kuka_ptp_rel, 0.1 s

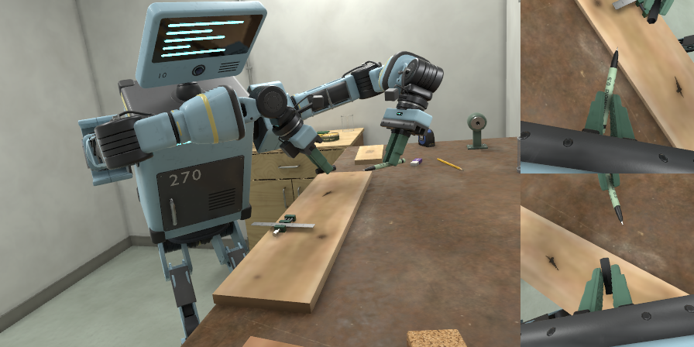R joints 126 -2 -85 83 -82 61 0, 455 210 137, 4 57 -82, 100 -7 0, 13. L joints -27 113 57 91 -48 81 -72, 498 366 128, -1 -50 -86, -100 0 1, 10. Torso joints 392. Camera 1264 -264 370, -91 35 -24, 39 91 -14

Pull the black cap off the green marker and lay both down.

R: PTP_REL {A1 0.20, A2 0.02, A3 -2.15, A4 3.16, A5 -3.91, A6 -1.72, A7 7.41}
R: GRIP(0.0)
L: PTP_REL {A1 -2.66, A2 1.87, A3 -0.49, A4 -2.18, A5 0.52, A6 -2.09, A7 -2.42}
L: GRIP(0.0)
